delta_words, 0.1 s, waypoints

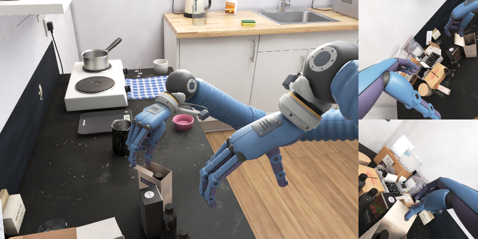R -92 486 595, -29 88 -37, -51 -47 -72, 27, tips 15 10 144, 15 70 142, 6 36 80, -9 31 70. L 121 371 385, 0 100 0, 98 0 20, 116, tips 15 27 139, 23 -111 142, 6 -111 142, -11 -111 137. Camera 1455, 0 52 85, 100 -1 0

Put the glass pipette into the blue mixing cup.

R right 4 up 1 away 11 tipnear 2 ccw 1 close 11t499509501i500493500m500499500r500501499 L down 1
